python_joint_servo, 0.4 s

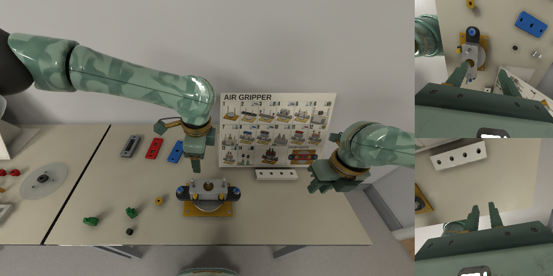R joints 89 75 -102 130 104 -92 83, 338 -321 142, 0 0 -100, 1 -100 0, 23. L joints 109 15 -111 104 123 -83 12, 408 24 200, 0 -1 -100, 99 -12 0, 69. Torso joints 378. Base. Head 0 48. Camera 131 0 593, 67 0 -74, 0 -100 0
right.servo_j([1.546, 1.316, -1.774, 2.263, 1.821, -1.610, 1.448])
right.gripper.move(0.023)
left.servo_j([1.901, 0.258, -1.937, 1.811, 2.148, -1.445, 0.208])
left.gripper.move(0.069)
torso.move(0.378)
base.move(0.000, 0.000, 0.000)
head.move(-0.001, 0.837)

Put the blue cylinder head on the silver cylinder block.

left.servo_j([1.847, 0.293, -2.066, 1.557, 2.143, -1.336, 0.592])
